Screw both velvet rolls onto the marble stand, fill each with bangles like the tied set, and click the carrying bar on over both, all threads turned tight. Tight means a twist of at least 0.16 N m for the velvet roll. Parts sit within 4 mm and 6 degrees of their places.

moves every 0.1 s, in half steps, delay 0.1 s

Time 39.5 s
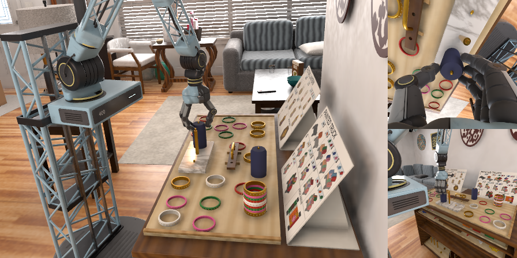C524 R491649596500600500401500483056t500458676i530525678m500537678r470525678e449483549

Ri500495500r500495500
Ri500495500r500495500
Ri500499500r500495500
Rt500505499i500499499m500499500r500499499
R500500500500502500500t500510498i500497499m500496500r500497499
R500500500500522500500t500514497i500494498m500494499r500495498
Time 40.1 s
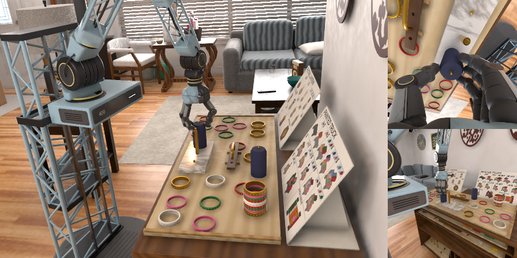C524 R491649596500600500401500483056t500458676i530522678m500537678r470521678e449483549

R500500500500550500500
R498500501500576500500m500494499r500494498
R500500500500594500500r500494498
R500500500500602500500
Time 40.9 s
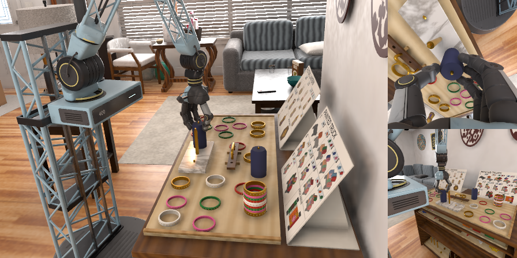C524 R491649596500600500449500586053t500460676i530521678m500536678r470521678e448476568

R502498499500610500500
R502498499500612500500
R502498499500614500500
R502498499500618500500
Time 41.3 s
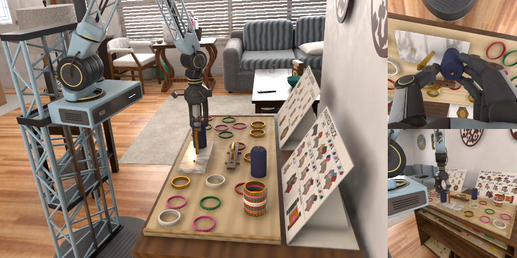C524 R491650597500600500529500596053t500460676i530521678m500537678r470521678e447474578

R502498499500618500500
R502498499500618500500
R502498499500618500500
R501498497500618500500
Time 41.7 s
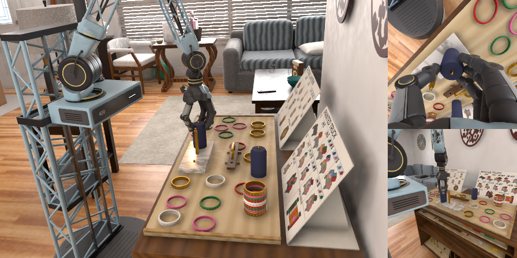C524 R491650596500600500592500539053t500460676i530521678m500537678r470521678e446474589

R501498497500618500500
R501498497500618500500
R501498497500618500500
R501498497500618500500
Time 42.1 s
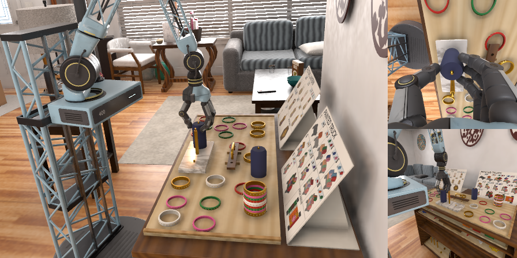C524 R491650596500600500588500453053t500460676i530521678m500536678r470521678e446474598

R501498497500618500500
R499498498500618500500
R499498498500618500500
R499498498500616500500
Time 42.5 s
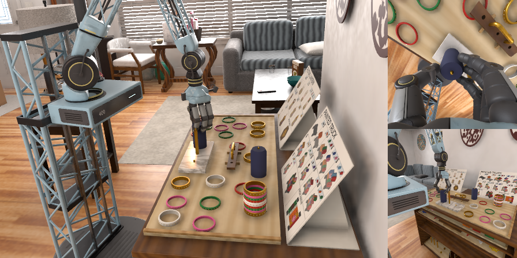C524 R491650596500600500520500402053t500460676i530521678m500536678r470521678e445475609

R499498498500614500500
R499498498500614500500
R499498498502612499500
R499498498502608499500
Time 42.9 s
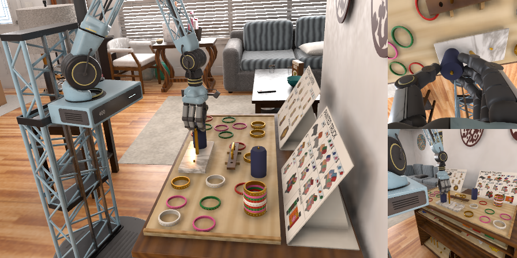C524 R491650596500600500439500421053t500460676i530520678m500536678r470521678e444477620

R499498498500604500500
R500498500500602500500
R500498500500580500500
R499498498500550500500e498510532
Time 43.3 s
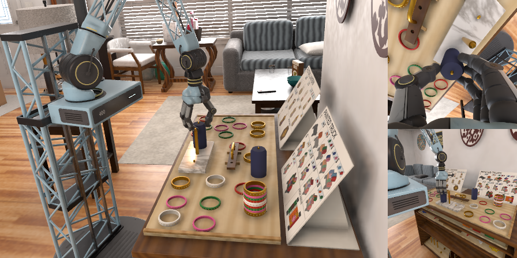C524 R491650596500600500401500484053t500460676i530521678m500537678r470521678e443480630

R499498498500524500500
hold
hold
R499496498t500510498i500496499
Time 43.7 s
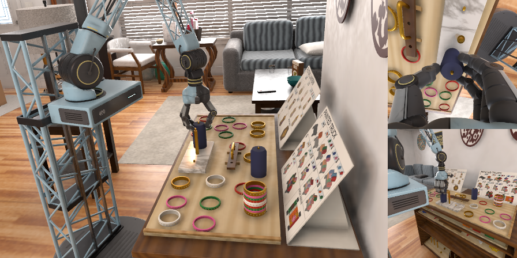C524 R491650596500600500400500501053t500460676i530521678m500537678r470521678e443481633

Rt500504499i500498499m500497499r500498499
Rt500499500i500501500m500501500r500501500
R499494498
R499492498t500499500i500501500m500501500r500501500
R499488498500498500500t500499500i500501500m500501500r500501500
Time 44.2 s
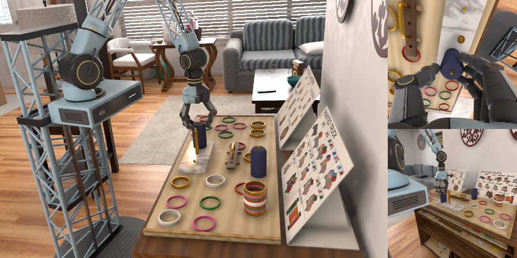C524 R491649596500600500400500500056t500458676i530522678m500538678r470523678e442480632

R500482500500488500500t500498500i500502500m500502500r500502500
R500478500500474500500t500495500i500507500m500505500r500507499
R500480500500454500500t500496500i500510500m500504500r500510499
R500486500500434500500t500498500i500512500m500502500r500511500
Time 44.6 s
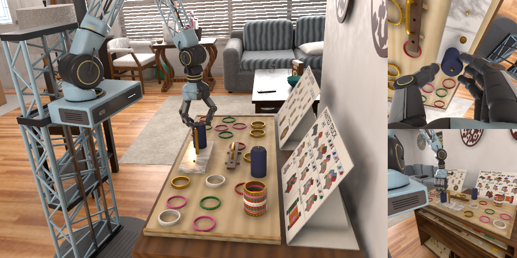C524 R491645596500600500402500481063t500455676i530528678m500541678r470529678e439477630

R500494500500412500500t500501500i500511500m500499500r500510500
R501498497500400500500t500502500m500498500
R501500497500394500500t500503500m500497500r500504500
R502498499500394500500t500503500
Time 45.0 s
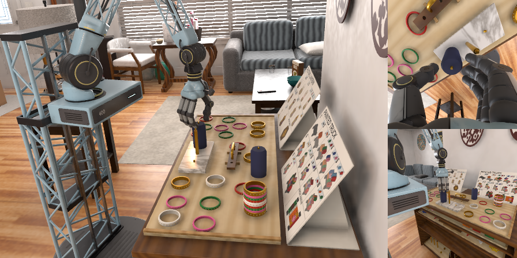C524 R491644596500600500438500422061t500456676i530538678m500540678r470538678e439473619

R500498500500392500500
R500498500500390500500t500502500
R500500500500388500500
R502500499500388500500
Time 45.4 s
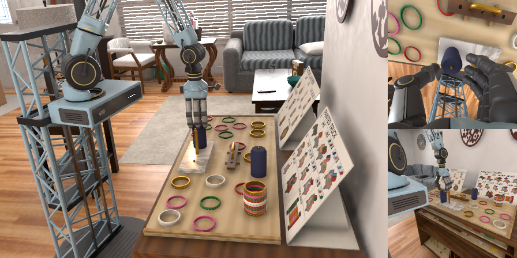C524 R491644596500600500515500401058t500458676i530539678m500539678r470539678e440471609

R502500499500390500500
R500500500500390500500
R499500503500388500500
R500498500500388500500
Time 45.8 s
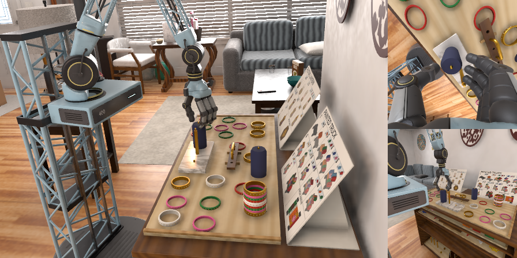C524 R491644596500600500583500444058t500458676i530539678m500539678r470539678e440470600

R500498500500388500500
R500500500500386500500
R499500503500386500500
R498500501500386500500
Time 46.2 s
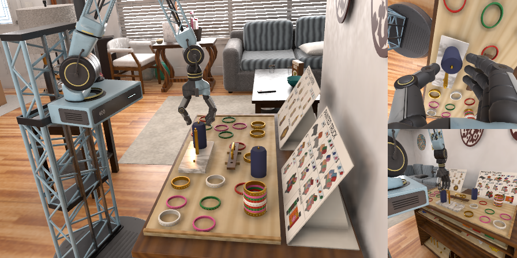C524 R491644596500600500597500525058t500458676i530539678m500539678r470539678e441470590

R498500501500388500500
R500500500500388500500
R500500500500388500500e502504464
R497500499500390500500
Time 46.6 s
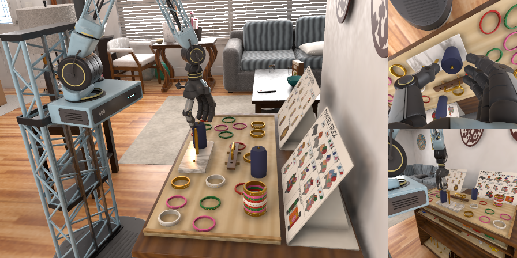C524 R491644596500600500545500589058t500458676i530539678m500539678r470539678e441471582

R497500502500390500500
R497500499500388500500
R499500498500388500500
R500500500500390500500
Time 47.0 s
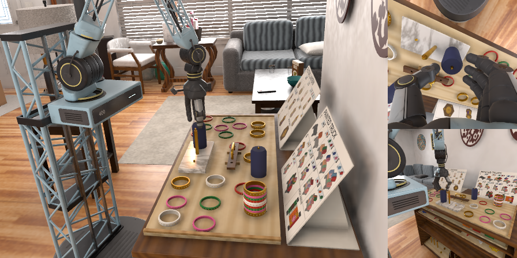C524 R491644596500600500465500594058t500458676i530539678m500539678r470539678e442472572

R499500498500392500500
R499502498500394500500
R499500498499394498500
R500502500500398500500
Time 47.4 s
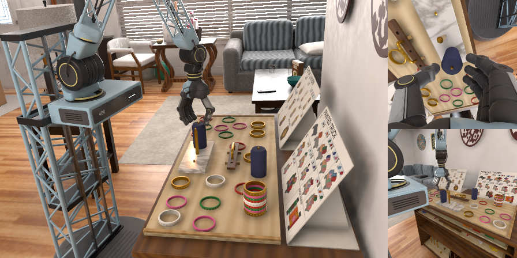C524 R491644596500600500408500540058t500458676i530539678m500539678r470539678e443475561

R499508498500410500500
R499516498500430500500
R500520500500454500500
R499520503500474500500t500503500i500497500m500497500r500497500
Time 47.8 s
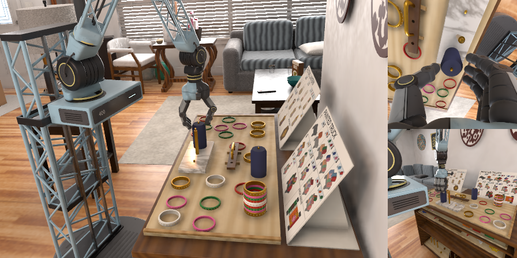C524 R491647596500600500401500487058t500458676i530539678m500539678r470539678e446480553

R500518500t500505500i500495500m500495500r500495500
R497512499t500501500i500495500
R497506499i500495500m500501500r500495500
Ri500495500m500501500r500495500
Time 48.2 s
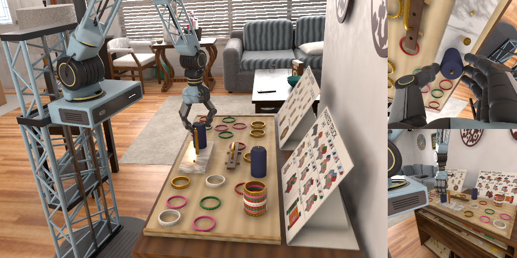C524 R491649596500600500402500483056t500458676i530534678m500537678r470534678e449481553

Rt500501500i500495500
Ri500495500r500495500
Ri500495500r500496500
Ri500495500r500496500
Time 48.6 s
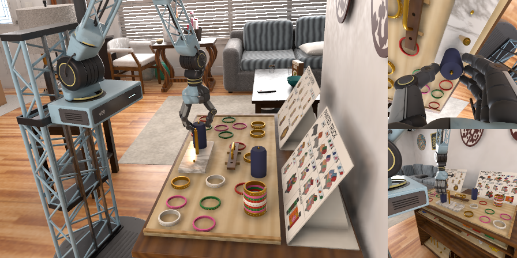C524 R491649596500600500401500483057t500458676i530528678m500538678r470529678e449481553

Ri500495500r500496500
Ri500495500r500496500
Ri500495500r500496500
Ri500495500r500496500
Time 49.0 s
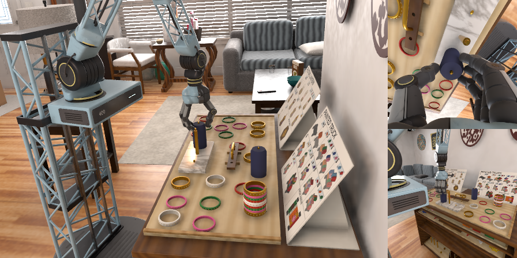C524 R491649596500600500401500483057t500457676i530522678m500538678r470524678e449481553

Ri500499500r500496500
Rr500496500
R500500500500510500500t500503499i500498499m500499500r500499500
R500500500500534500500t500510498i500494498m500495499r500497499
R500500500500560500500t500517496i500491497m500492498r500494497
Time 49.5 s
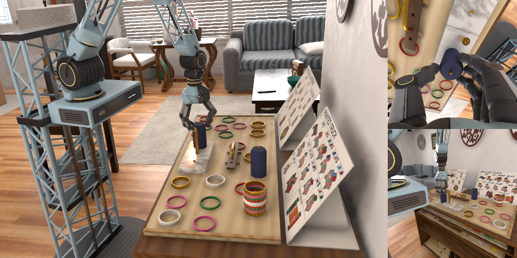C524 R491649596500600500401500489057t500457676i530521678m500538678r470522678e448480555

R501500502500584500500t500519495i500490497m500491498r500491497
R501500502500598500500
R501498502500604500500t500518496
R501498502500608500500
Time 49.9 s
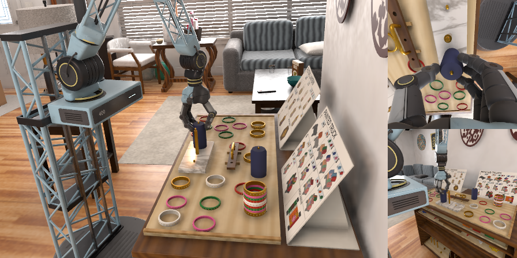C524 R491650596500600500413500550053t500459675i530519678m500536678r470521678e448477565

R500498500500610500500r500491497
R502498499502612499500
R502498499500614500500
R502498499500614500500
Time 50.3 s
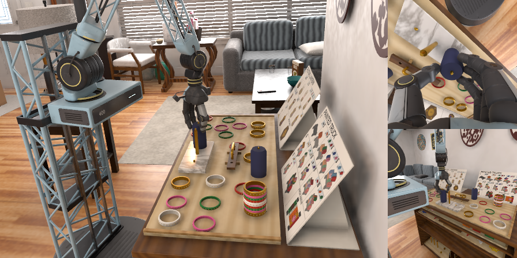C524 R491650597500600501478499598053t500460675i530520678m500537678r470522678e447475575

R502498499500612500500
R502498499500612500500
R503498498500612500500
R503498498500612500500
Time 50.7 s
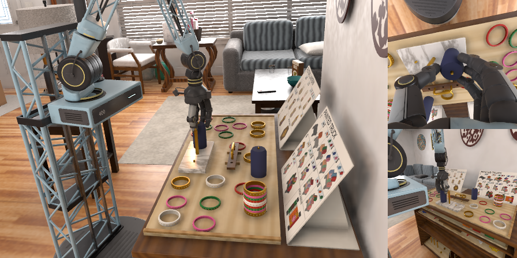C524 R491650597500600500558500581053t500460675i530520678m500537678r470522678e447474585

R502498496500614500500
R502498496500614500500
R501498497500612500500
R501498497500612500500e496500553
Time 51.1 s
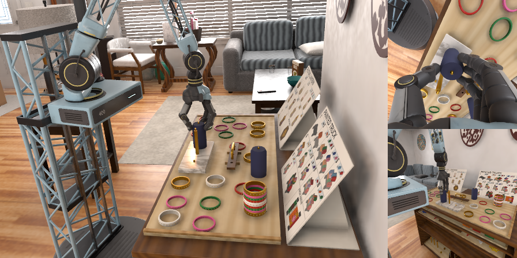C524 R491650597500600500599500510053t500460675i530520678m500537678r470522678e446473594

R500498496500614500500
R500498496500614500500
R500498496500612500500
R498498497500612500500
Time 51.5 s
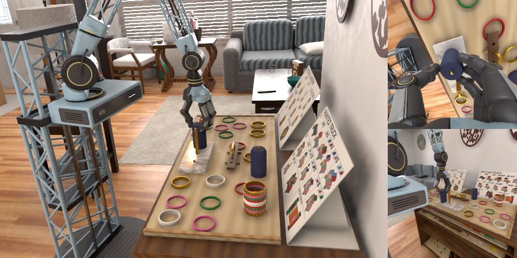C524 R491650596500600500574500432053t500460676i530519678m500536678r470521678e446474605

R498500497500612500500
R498500497500612500500
R498500497500614500500
R499500498500612500500
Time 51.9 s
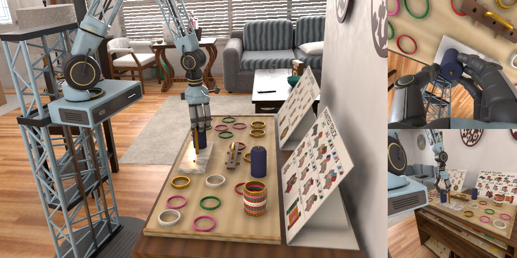C524 R491650596500600500499500400053t500460676i530519678m500536678r470521678e445476615

R497500499500610500500
R497500499502610499500
R497500499502606499500
R497500499502604499500
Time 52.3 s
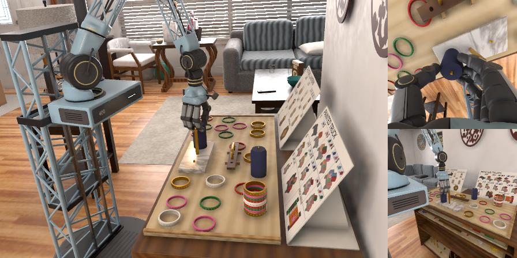C524 R491650596500600500426500433053t500460676i530519678m500536678r470522678e444479627

R498500501500602500500
R498500501501598502500
R497500502502576499500i500496499m500491498r500489496e495520547
R498500504502550499500i500499500r500486496
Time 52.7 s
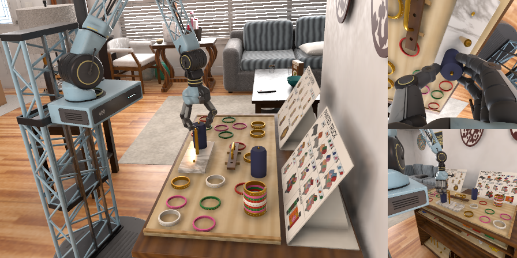C524 R491650596500600500400500498053t500460675i530513676m500536678r470525678e443483637

R499500505500526500500i500503501m500490498r500484495
Ri500506502
hold
hold
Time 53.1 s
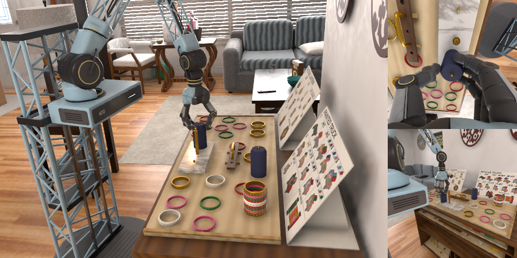C524 R491650595500600500401500513052t500461675i530511676m500536678r470526678e443484639

R500498507t500510498i500504501m500494499r500489497
Rt500502500i500501500m500499500r500498500
R499498505500502500500t500499500i500497499m500501500r500501500
R499496505i500497499r500501500
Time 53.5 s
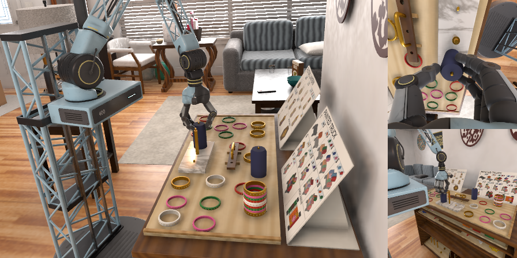C524 R491650596500600500401500514055t500459676i530514677m500537678r470526679e443484640

R499494505i500498499m500501500r500501500
R499490505t500500499i500499499m500501500r500501500
R500478504t500497500i500502499m500504500r500504500
R501464502500496500500t500498500i500502499m500502500r500503500
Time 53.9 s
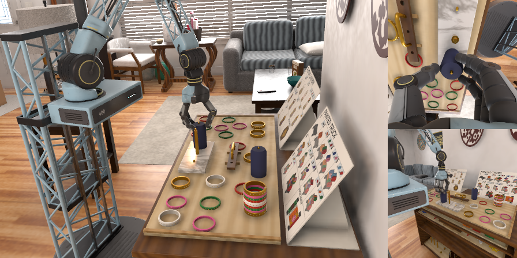C524 R491647596500600500401500515057t500458675i530515676m500539678r470528679e441483640

R510450489500482500500t500495500i500508500m500505500r500507499
R523444475500464500500t500493500i500516501m500507500r500512499
R540458458500438500500t500490500i500521502m500510500r500515499
R549476446498418501500t500493500i500520502m500507500r500512500
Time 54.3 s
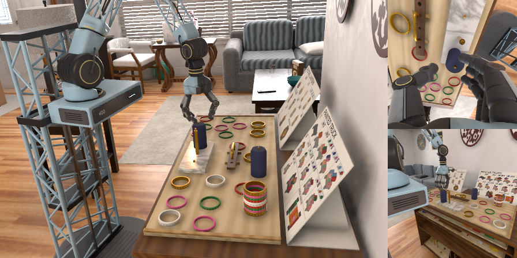C524 R495637591501600500401501489071t500452676i530529677m500546678r470539678e436477633

R552490442498410501500t500496500i500516501m500503500
R549498446500408500500t500500501i500510500
R549502448500408500500t500502500m500498500
R547506449499410498500
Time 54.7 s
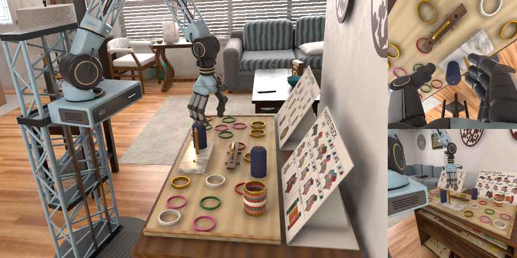C524 R506636579499600500430500429077t500449676i530544678m500549678r470545678e445477619

R546506452499408498500t500503500m500497500
R543506451499408498500t500503500
R543506451500408500500
R543506454500408500500
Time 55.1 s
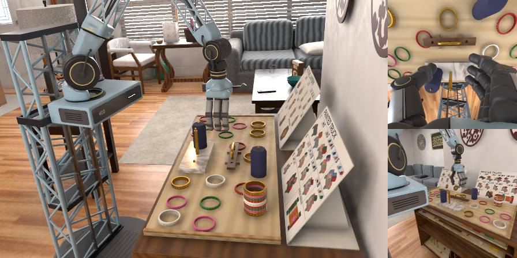C524 R515638569499600500491500400072t500451676i530545678m500546678r470546678e452478606

R543506454499408498500
R543506451499408498500
R545506450500406500500e525516439
R547506449500406500500e524518437
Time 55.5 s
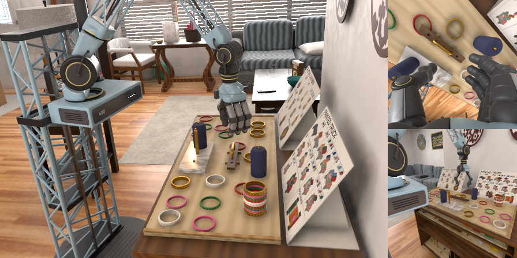C524 R525639559499600500557500418071t500452676i530545678m500546678r470546678e458481592

R547508449499404498500e523518433
R548508447499404498500e523520429
R548508447500410500500e522524431
R546508448500418500500e520526435
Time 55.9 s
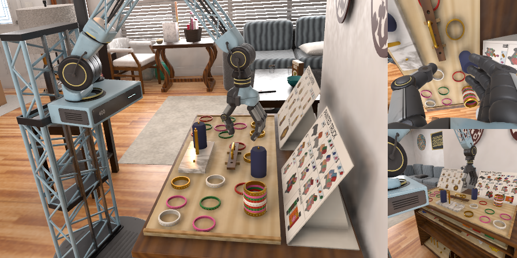C524 R535641548499600500596501474071t500452676i530545678m500546678r470546678e463486578

R543506454499430498500e516524444
R535504461499446498500e513520455
R527504470500462500500e510516466
R515504482500476500500e506510478
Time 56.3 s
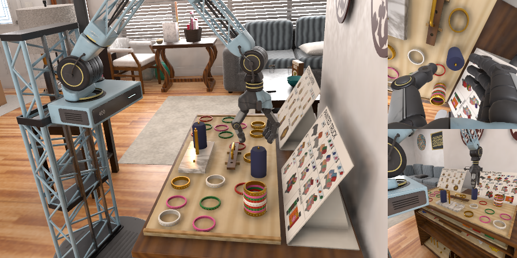C524 R543642539499600500599501516071t500452676i530545678m500546678r470546678e466491568

R508502490502488499500e501504490
Re499500498
R500498500499500498500
hold
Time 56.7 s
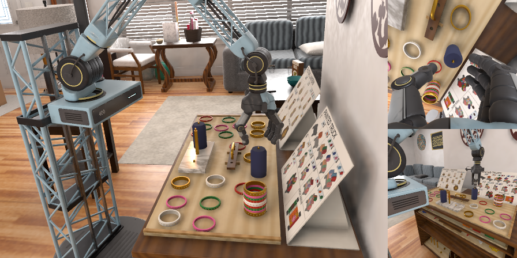C524 R544642538500600500598500521071t500452676i530545678m500546678r470546678e466491566

hold
R502516503
R504532507
R504542507
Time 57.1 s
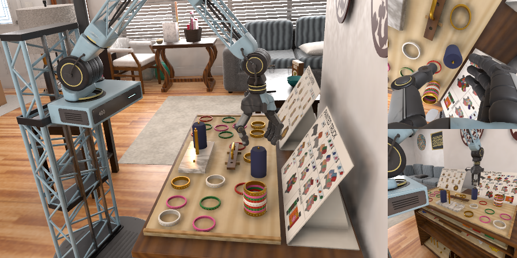C524 R544646539500600500598500521071t500452676i530545678m500546678r470546678e468493567

R502544503t500502500i500498500m500498500r500498500
R500538500t500505500i500495500m500495500r500495500
R499530498t500509500i500491500m500492500r500491500
R499518498t500511500i500489500m500489500r500489500
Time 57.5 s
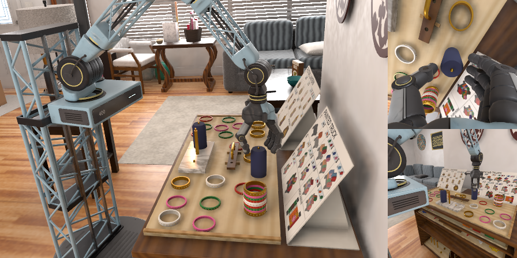C524 R545654539500600500598500521063t500455676i530541678m500542678r470542678e472497565

R498512501t500512500i500488500m500488500r500488500
Rt500499500i500488500m500488500r500488500
Rt500503499i500501500m500498500r500500499
Rt500511497i500500499m500494498r500500499
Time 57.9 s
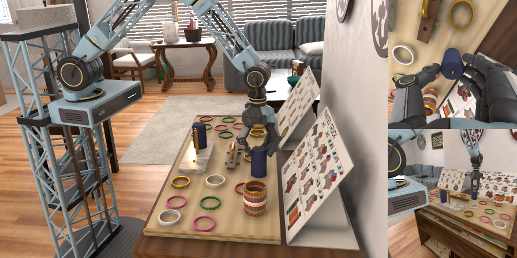C524 R545655539500600500598500521055t500458676i530529678m500536679r470529678e472498565

Rt500521495i500498498m500493498r500497498
Rt500521495i500494498m500490497r500494498
Ri500493499m500484497r500493499
Rt500516496i500494499m500479496r500494499
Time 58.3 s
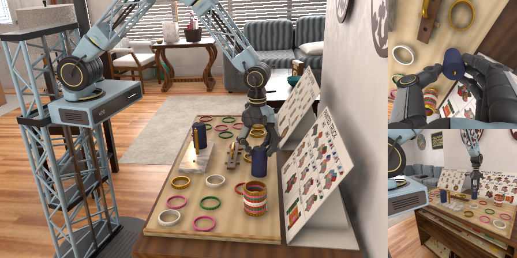C524 R544655539500600500598500521052t500466675i530527677m500541678r470528677e472498565

Rt500516496m500478496r500494499
Ri500496499
R500500500
R498486501
R494468501500496500500
R479456508500476500500
